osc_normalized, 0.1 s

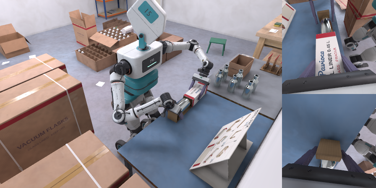R 426 -80 29, 0 51 -86, -100 1 0, 100. L 428 174 38, 0 -61 -79, -100 0 0, 80. Base. Camera 899 -952 968, -53 58 -61, 75 66 -2

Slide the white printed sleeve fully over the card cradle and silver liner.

[0.000, -0.109, -0.006, 0.000, 0.000, 0.000, -0.57, 0.000, 0.000, 0.000, 0.000, 0.000, 0.000, -0.16, 0.000, 0.000, 0.000]
